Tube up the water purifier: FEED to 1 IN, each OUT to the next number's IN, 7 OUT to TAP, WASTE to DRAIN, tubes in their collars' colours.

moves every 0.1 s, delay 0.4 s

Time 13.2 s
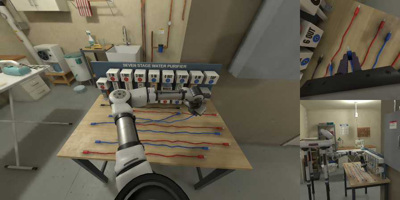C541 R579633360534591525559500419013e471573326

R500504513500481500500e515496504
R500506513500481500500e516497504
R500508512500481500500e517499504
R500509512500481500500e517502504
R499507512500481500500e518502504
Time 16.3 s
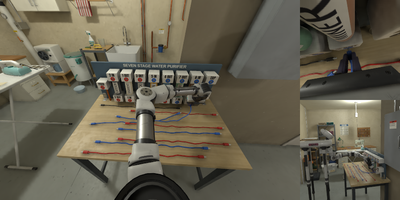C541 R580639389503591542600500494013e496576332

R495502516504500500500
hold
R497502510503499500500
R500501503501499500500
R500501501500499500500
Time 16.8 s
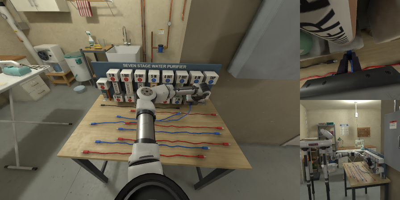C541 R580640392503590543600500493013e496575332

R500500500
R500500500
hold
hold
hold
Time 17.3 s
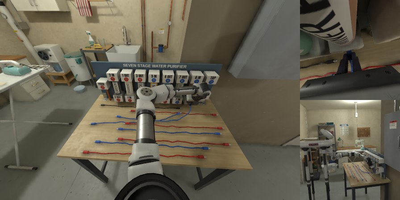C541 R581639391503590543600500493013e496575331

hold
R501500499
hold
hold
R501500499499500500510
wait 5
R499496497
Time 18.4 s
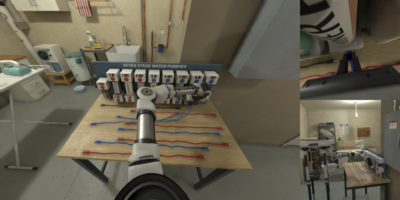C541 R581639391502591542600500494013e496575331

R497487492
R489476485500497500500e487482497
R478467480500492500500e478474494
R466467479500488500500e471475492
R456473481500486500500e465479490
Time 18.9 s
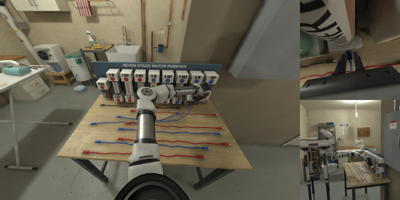C541 R581639390503591542600500494023e496575331

R449481484500484500500e461484488
R446486485499484500500e462487487
R445491487499484500500e461490485
R444495489500484500500e461491483
R443498490500483500500e463493482
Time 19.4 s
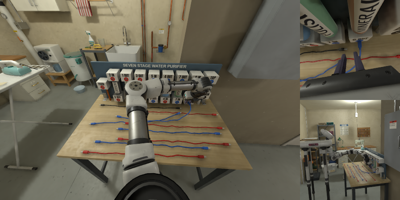C541 R568625381497590543600500508023e484565328

R442498491499484501500e463494480
R443499492499484501500e464496479
R443501493500484500500e466497478
R444503494500484500500e468498477
R443505495500484500500e470500477
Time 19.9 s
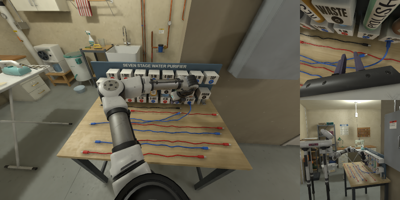C541 R540621375486590540593499536023e464559320

R444507495499484500500e472502477
R444508495499484500500e473502476
R444510494500485501500e475503476
R444511495500485501500e476504476
R445512495500484500500e478505477
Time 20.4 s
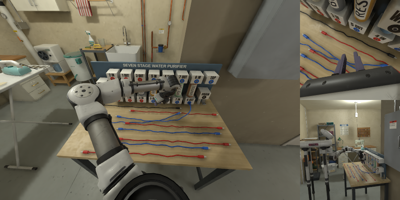C541 R514621372476591535582499558023e447558309

R445513496500484500500e481505478
R445514496500484500500e483506479
R446516496500484500500e484508480
R447517496500484500500e486510483
R447519496500484501500e487511484
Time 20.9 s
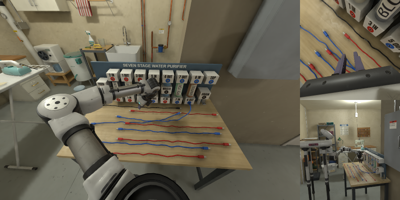C541 R482626369467591526560500580023e434560297

R455519497500487501500e490509487
R468518498500491500500
R482513499500495500500
hold
hold
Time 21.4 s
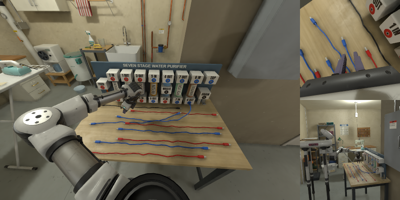C541 R455635367461591515535500594023e426565287

hold
R500500500
hold
hold
R500500501
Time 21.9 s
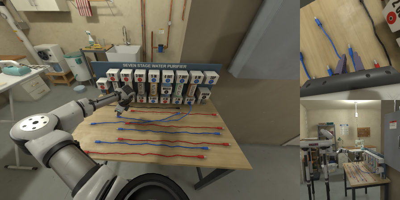C541 R446640366459591511527500596023e424567285

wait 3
R497506501500498500500
R494513502500497500500
R495519502500497500500
R497520501
R499517501
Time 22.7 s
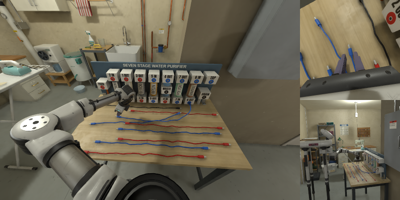C541 R446640367459591512527500596023e424567285

R500513500
R500507500e501501502
hold
hold
R500500500500500500477
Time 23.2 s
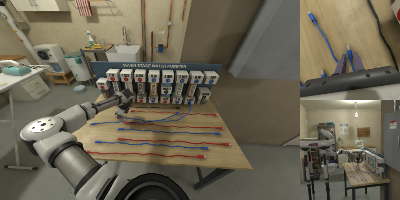C541 R444649368459591510524500597023e424573286

hold
hold
hold
hold
hold
R501499500
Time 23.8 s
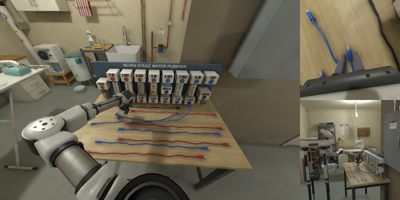C541 R444650367459591510524500597023e424573287

R503489499500502500500
R508477499500505500500
R518465499500511500500e501479495
R531460498500516500500e503474496
R542463499500519500500e506477501
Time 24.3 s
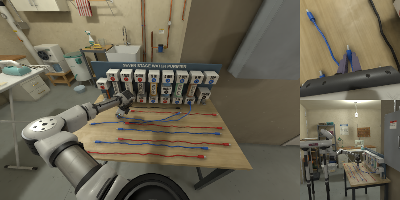C541 R444650367459591510524500597013e424573287

R550470499499520500500e508484507
R554476501499520500500e510488512
R556478501500520500500e512489515
R557480501500520500500e514490517
R557482501500520500500e516491519
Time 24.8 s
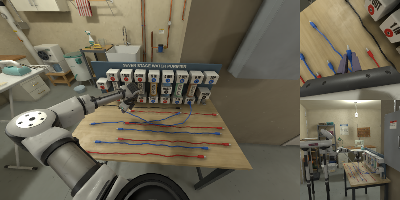C541 R456634367462590519543500590013e425563285

R558485502500520499500e518492520
R558487503500520499500
R559491503500520500500
R560495504500520500500e525500527
R560501505500520500500e526502527
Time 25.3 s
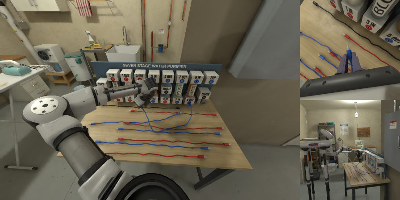C541 R487622367471590532575500567013e432558293

R559506506500520499500e528505527
R558513507500520499500e529511527
R556518509500520500500e530514527
R554524512500520500500e531518526
R551528515500519499500e529520523
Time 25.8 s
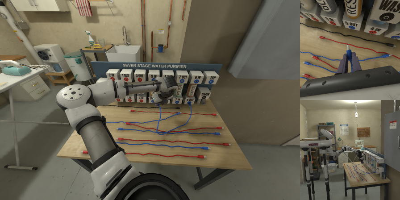C541 R517619369484591539593501536013e444557306

R546531520500516499500e532522522
R539530525501512500500
R527524525501507500500
R514515522
R504506515
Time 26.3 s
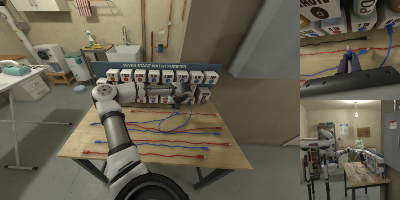C541 R545630374499591542600500502013e460564319

hold
hold
hold
hold
hold
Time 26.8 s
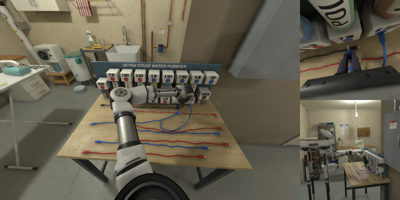C541 R555639385503591542600500494013e471572326

R502499503
R504499507
R504501508
R502502508
R501502509
R501500510e506499502
R500500511501500500500e504498501
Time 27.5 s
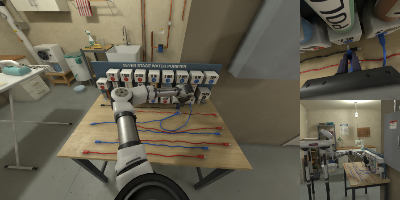C541 R555639386503591542600500494013e472572326

R499500512
R499500511503500499500
R498501512
R498501513504500500500
R498501514504500500500
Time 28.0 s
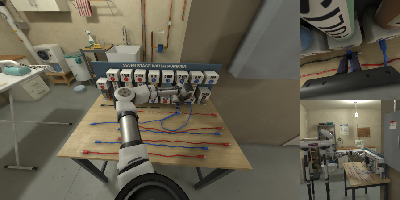C541 R556639390502591542600500494013e474573327

R497501515505499500500
hold
R498501509503499500500
R500500502501499500500
R500499499500499500500
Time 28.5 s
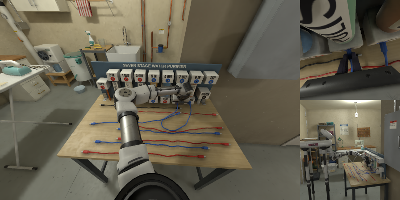C541 R556639392503590543600500493013e475574328

R500499498
R500499498500500500500
hold
hold
R500500500
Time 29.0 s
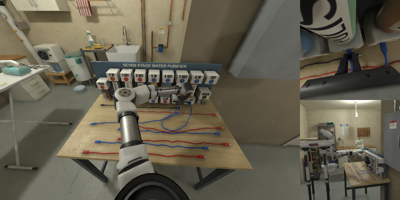C541 R556639391503590543600500493013e474574327

hold
hold
hold
R500500499500500500522
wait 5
R500499500
R500491494
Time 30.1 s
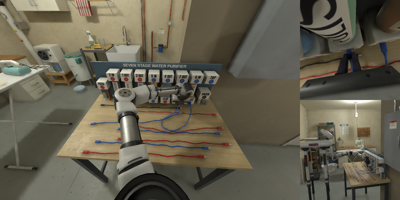C541 R556639392503590543600500493017e474574327

R499481487
R493469480
R484462475e477476487
R469465476499500500500e466476481
R455475479e457482475
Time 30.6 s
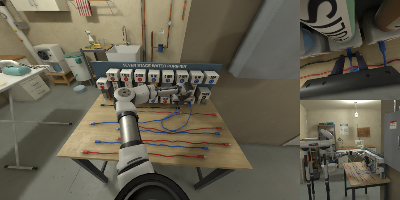C541 R556637390503590543600500493035e474573327

R445485484e453490471
R442490488e453495468
R441494491500499500500e454497465
R441496494500498500500e457500464
R440500497500494500500e464502466
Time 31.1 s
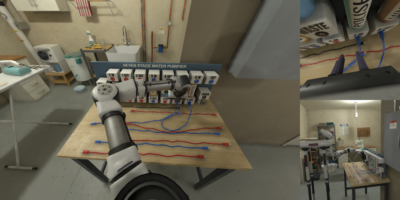C541 R545623380503591542600500493035e460564320

R439501499499489499500e470502468
R439503501499485499500e474502470
R439504503500484499500e478503472
R440506506500484500500e481504475
R440507507500485499500e484505477
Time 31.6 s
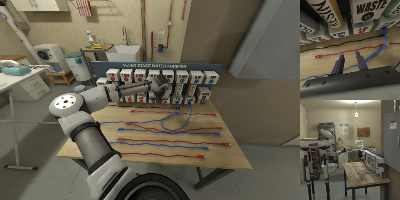C541 R512620375501590543600500499035e438562302

R440507509500485499500e486505479
R440508509500484500500e488506482
R441509511501484500500e491506486
R442509512501485499500e493506489
R441510512500485499500
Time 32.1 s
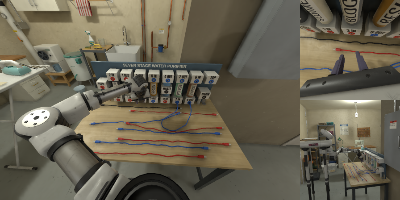C541 R481622378492591541597497526035e426564288

R442511512500484500500
R442512512501484500500e498510500
R443512513501485500500e499509501
R443513513501485499500e501508505
R444514514501485499500
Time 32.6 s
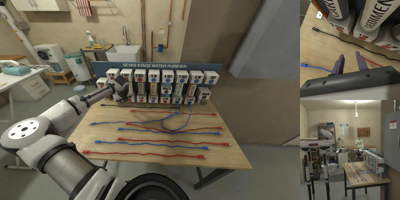C541 R451627384482591538586496551035e422568281

R444515515501484500500
R446517515501485500500
R457517512501488500500e507513515
R470516508501492500500e506507513
R485509505501496500500e504503508
